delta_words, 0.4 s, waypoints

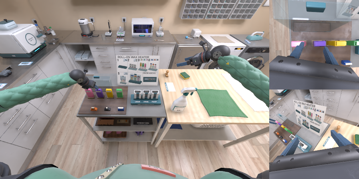R 346 409 635, -58 60 55, 72 6 69, 110. L -344 614 575, 9 92 39, 97 0 -23, 67. Base. Camera 1672, 0 74 67, 100 0 0

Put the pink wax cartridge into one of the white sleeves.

R left 1 tipaway 0 L left 63 down 15 away 5 ccw 12 B500500500
